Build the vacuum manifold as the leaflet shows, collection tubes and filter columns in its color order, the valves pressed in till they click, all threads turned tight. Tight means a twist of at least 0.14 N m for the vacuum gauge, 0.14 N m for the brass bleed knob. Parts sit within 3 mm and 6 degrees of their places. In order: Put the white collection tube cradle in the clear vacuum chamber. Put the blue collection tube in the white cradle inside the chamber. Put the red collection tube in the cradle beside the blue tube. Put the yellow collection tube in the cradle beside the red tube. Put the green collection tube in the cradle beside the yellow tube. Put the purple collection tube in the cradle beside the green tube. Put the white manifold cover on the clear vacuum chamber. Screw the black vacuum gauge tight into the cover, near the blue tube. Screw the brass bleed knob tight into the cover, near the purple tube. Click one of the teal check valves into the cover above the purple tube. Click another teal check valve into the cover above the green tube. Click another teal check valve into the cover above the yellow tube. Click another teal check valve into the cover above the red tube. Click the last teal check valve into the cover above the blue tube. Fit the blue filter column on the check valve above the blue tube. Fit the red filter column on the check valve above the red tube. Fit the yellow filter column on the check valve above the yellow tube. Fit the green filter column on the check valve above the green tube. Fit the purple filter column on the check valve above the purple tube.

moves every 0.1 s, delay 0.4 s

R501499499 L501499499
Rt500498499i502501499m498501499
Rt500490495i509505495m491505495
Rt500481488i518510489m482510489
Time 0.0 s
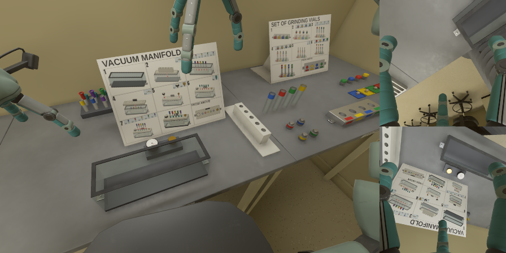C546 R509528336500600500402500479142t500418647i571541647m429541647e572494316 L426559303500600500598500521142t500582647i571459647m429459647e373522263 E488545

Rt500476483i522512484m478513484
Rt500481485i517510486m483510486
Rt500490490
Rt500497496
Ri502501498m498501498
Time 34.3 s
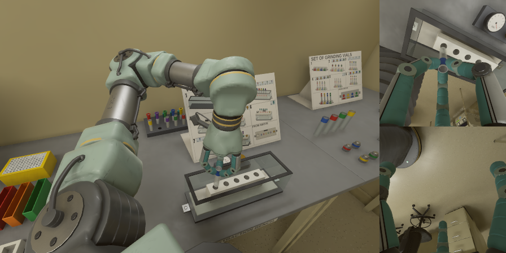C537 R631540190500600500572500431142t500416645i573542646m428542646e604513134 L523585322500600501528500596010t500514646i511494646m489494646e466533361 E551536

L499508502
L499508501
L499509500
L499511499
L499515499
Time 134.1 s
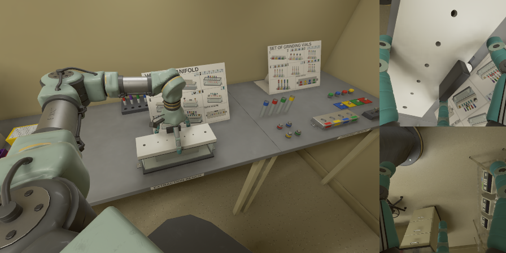C543 R636538229500600500589500454142t500416645i573542646m428542646e626511167 L489620372498600502404498526142t500582646i573457645m425458645e424553346 E535542

Lt500499500
L500499498
hold
L500499498
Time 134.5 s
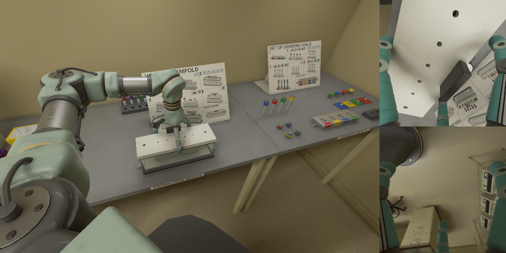C543 R636538229500600500589500454142t500416645i573542646m428542646e626511167 L489620372498600502404498526142t500583646i572458646m428459647e424553346 E535542

hold
L499498498
Li499501501
hold
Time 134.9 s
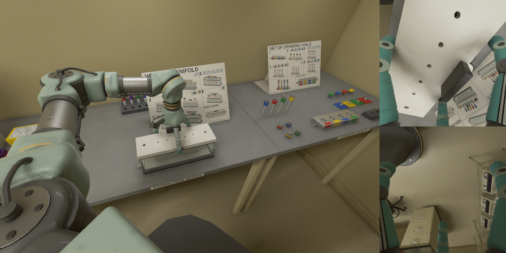C543 R636538229500600500589500454142t500416645i573542646m428542646e626511167 L489620371498600502403498526142t500582646i570460647m429459647e424553346 E535542

Li500500501
hold
Li501500500
hold
Li500500499
hold
L499500500
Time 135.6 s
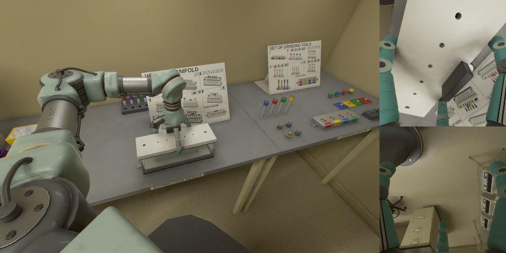C543 R636538229500600500589500454142t500416645i573542646m428542646e626511167 L489620371498600502404498526142t500582646i570460647m429459647e424553346 E535542

hold
Li501499500
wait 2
L500487499
L500474499
L499463499
L499461500500501500500t500495501i496502500m504502500
L499468503500506500500t500487501i489506500m510506500
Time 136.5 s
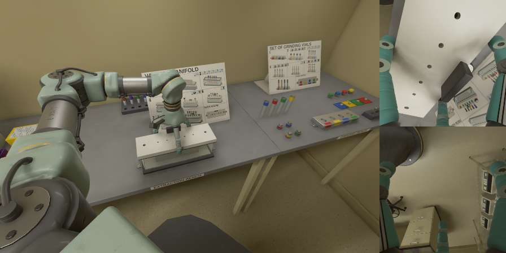C543 R636538229500600500589500454142t500416645i573542646m428542646e626511167 L489620371498600502404498526142t500582646i572459647m429459647e424553346 E535542

L499478507500511500500t500488500
L498489510500514500500t500491499i491505499m508505499
L498495512500515500500t500495499i491505499m508505499
L498498512500516500500t500495500i491506500m509505500
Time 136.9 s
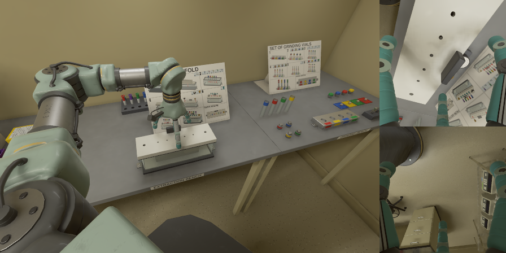C543 R636538229500600500589500454142t500416645i573542646m428542646e626511167 L489610371499600502404498526142t500581646i571459647m430459647e423549346 E535542

L499499511500516500500t500495500i490506500m510506500
L498499511500516500500t500494500i490506500m510506500
L498499511500516500500t500493500i490506500m510506500
L498499511501516500500t500492500i490506500m510506500
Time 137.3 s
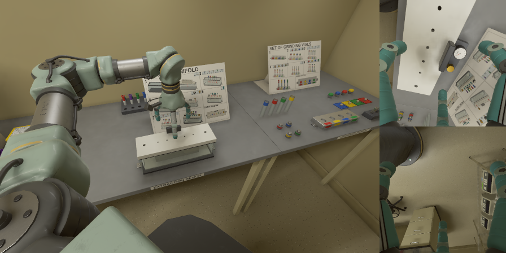C543 R636538229500600500589500454142t500416645i573542646m428542646e626511167 L489605374499600502409498540118t500567646i558466647m442466647e424546346 E535542

L499499511501516500500t500492500i490506500m510506500
L498499511501516500500t500492500i490506500m510506500
L498499511500516500500t500491500i490506500m510506500
L498498511500516500500t500491500i495502500m505503500
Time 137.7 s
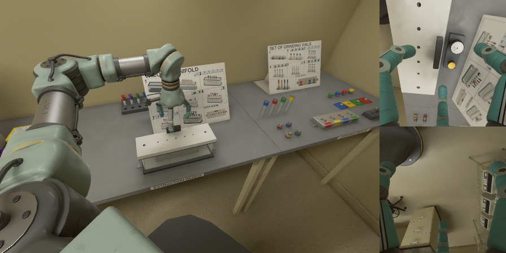C543 R636538229500600500589500454142t500416645i573542646m428542646e626511167 L489605379499600502419498558096t500560647i546474647m453473647e425546347 E535542

L499498512500516500500t500488500i496502500m505503500
L499500512499516500500t500488500
L499502511497516500500t500497500i494504499m507504499
L498506510498514500500t500488497i481511493m519511493
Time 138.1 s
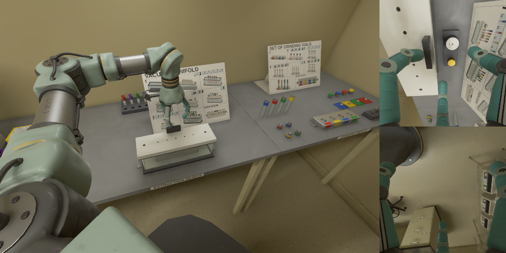C543 R636538229500600500589500454142t500416645i573542646m428542646e626511167 L488605383500600503434498575068t500549647i533481647m466480647e426545347 E535542

L498509509499513500500t500496499i496503499m504503499
L499513506500509500500t500497500i504498501m496497501
L499514504500506500500
L499515501t500502501i507496502
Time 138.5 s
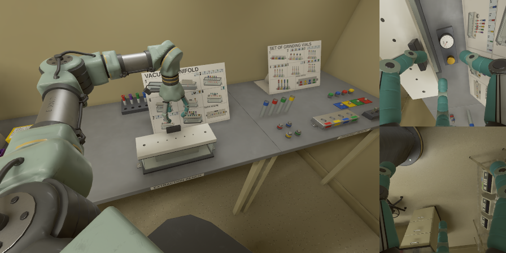C543 R636538229500600500589500454142t500416645i573542646m428542646e626511167 L488605387500600501448499585056t500538647i531482647m470483647e428545348 E535542

L499515500
L499515499
L499515499m499500500
L499515499
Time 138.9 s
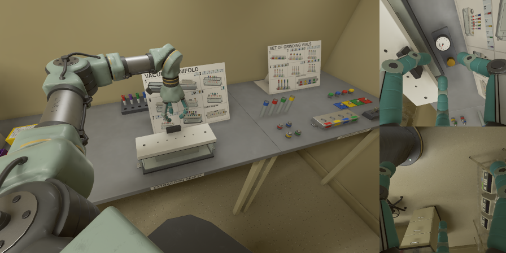C543 R636538229500600500589500454142t500416645i573542646m428542646e626511167 L488610390500600500459500591049t500534646i527484646m473484646e430546349 E535542

L499515499
L500515499
L500515499
L499515499
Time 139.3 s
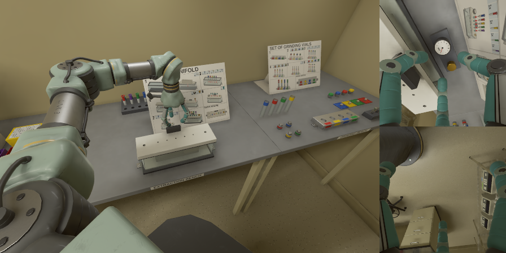C543 R636538229500600500589500454142t500416645i573542646m428542646e626511167 L488616390500600500460500592053t500535646i530483647m470482647e430549349 E535542

L499515499
L499515499500501500500
L500514499
L500510499
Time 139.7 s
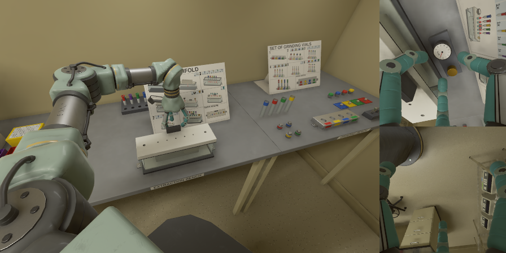C543 R636538229500600500589500454142t500416645i573542646m428542646e626511167 L488621390500600500460500591054t500535646i530483647m470483647e431552349 E535542

hold
hold
hold
hold
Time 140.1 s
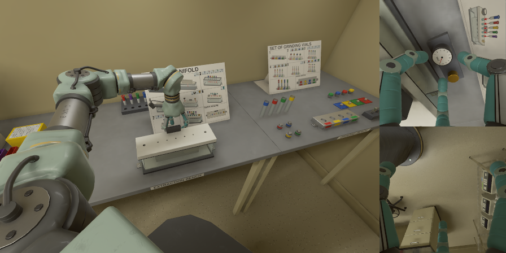C543 R636538229500600500589500454142t500416645i573542646m428542646e626511167 L488627390500600500460500592054t500535646i530483647m470483647e431554349 E535542

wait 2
L498502499500504500500
L497506499500507500500
L497512498500507500500
L498516498500505500500
L499516499
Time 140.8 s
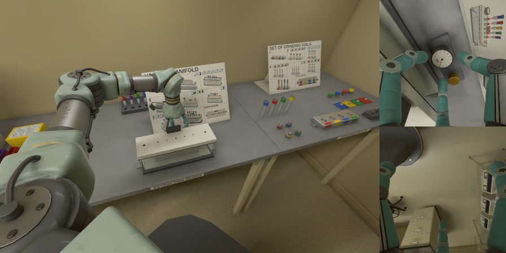C543 R636538229500600500589500454142t500416645i573542646m428542646e626511167 L488629390500600500461500592054t500535646i530483647m470483647e432555349 E535542

L500512499
L500507499
L500502499501500500500
hold
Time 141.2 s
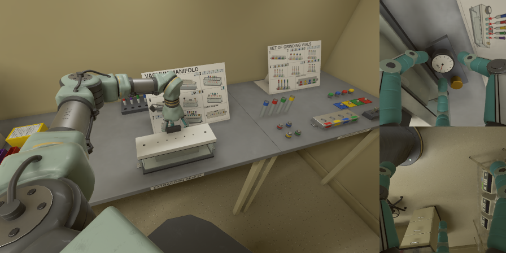C543 R636538229500600500589500454142t500416645i573542646m428542646e626511167 L487632390500600500467500594054t500535646i530483647m470483647e432557349 E535542

Lt500496500i496502500m504502500
Li495502500
Lt500496500i495502500m504502500
Lt500496500i495503500m504503500
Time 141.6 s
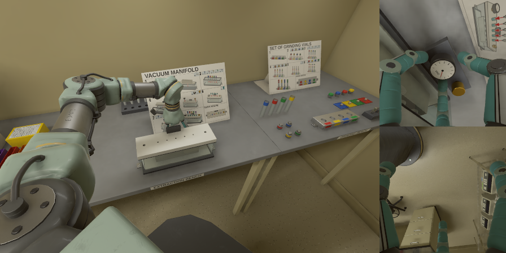C543 R636538229500600500589500454142t500416645i573542646m428542646e626511167 L487636390500600500468500595054t500535646i530483647m470483647e432559349 E535542

Lt500496500i496503500m504503500
Lt500496500i496503500m504503500
Lt500496500i495503500m504502500
Lt500495498i493504497m507504497
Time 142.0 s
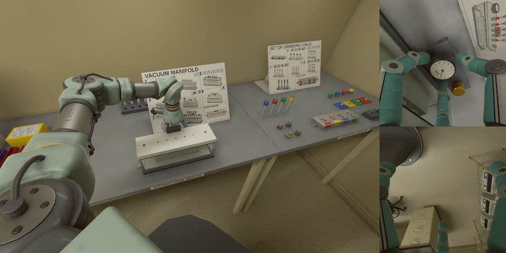C543 R636538229500600500589500454142t500416645i573542646m428542646e626511167 L487636390500600500468500595046t500531646i526484647m473484647e432559349 E535542

Lt500485494i479512489m520511490
Lt500475488i468518479m531518480
Lt500472486i466519476m534519477
Li467519477
Lm533519478
